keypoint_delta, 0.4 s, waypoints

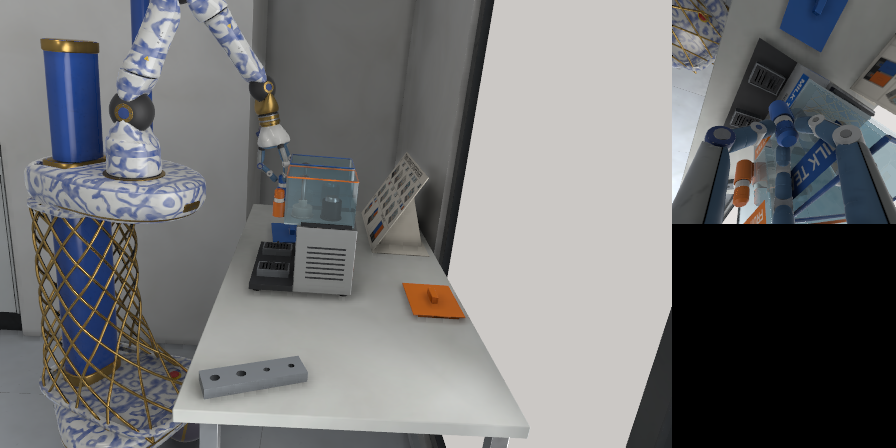R -126 369 1479, 26 97 -1, 97 -26 3, 28, tips 0 -19 145, 21 10 146, -21 11 147. Base. Camera 1349, 3 32 95, 100 -9 0

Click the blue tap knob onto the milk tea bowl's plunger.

R500491500495501500504498500t500500500i502503500m499501500 B500500500
